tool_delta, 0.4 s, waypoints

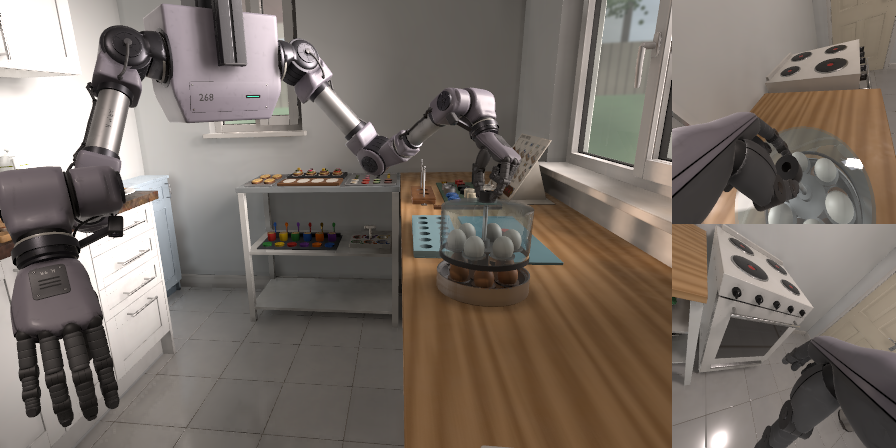R -294 290 418, 0 100 0, 60 0 -80, 96, tips 15 -12 123, 26 105 124, 5 106 125, -16 106 122, -40 102 103. L 332 199 912, -23 97 -11, -57 -4 82, 15, tips 15 -26 124, 22 -66 125, 5 -45 63, -12 -43 55, -28 -40 51. Base. Camera 1276, -1 27 96, 100 4 0

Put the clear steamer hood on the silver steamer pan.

R500500500 L498499509499501500485t506470489i497530487m500500500r500500500l500500500 B500500500
